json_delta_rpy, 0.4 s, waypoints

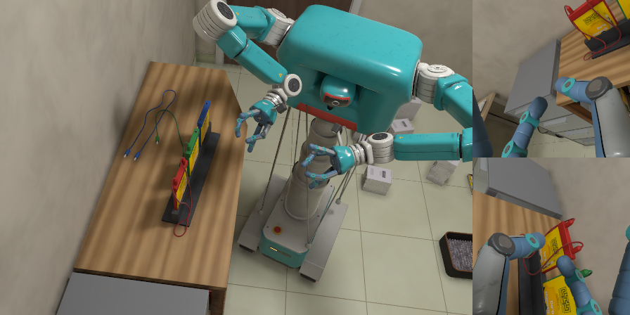R 455 -168 266, 94 -20 -27, -22 -97 -4, 20, tips 0 -17 123, 95 0 110, 0 17 123, -95 0 110. L 476 35 266, 62 -75 -21, -77 -64 0, 16, tips 0 15 123, 96 0 108, 0 -15 123, -96 0 108. Base. Camera 1231 127 1196, -58 -23 -78, -44 90 6

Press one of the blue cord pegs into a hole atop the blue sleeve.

{"right": {"position": {"x": 11.1, "y": -18.3, "z": 2.4}, "rotation": {"roll": 12.7, "pitch": 4.7, "yaw": -9.8}, "grip": 0.20, "thumb": {"thumb_x": 0.0, "thumb_y": -2.5, "thumb_z": 0.0}, "index": {"index_x": 1.5, "index_y": 0.0, "index_z": -1.0}, "middle": {"middle_x": 0.0, "middle_y": 3.0, "middle_z": 0.1}, "ring": {"ring_x": -1.8, "ring_y": 0.0, "ring_z": -1.1}}, "left": {"position": {"x": 0.4, "y": 0.7, "z": -0.5}, "thumb": {"thumb_x": 0.0, "thumb_y": 0.3, "thumb_z": -0.1}, "index": {"index_x": -0.6, "index_y": 0.0, "index_z": 0.0}, "middle": {"middle_x": 0.0, "middle_y": -0.3, "middle_z": 0.1}, "ring": {"ring_x": -0.1, "ring_y": 0.0, "ring_z": 0.3}}, "base": {"forward": -2.8, "left": -0.2, "turn_left": 0.2}}
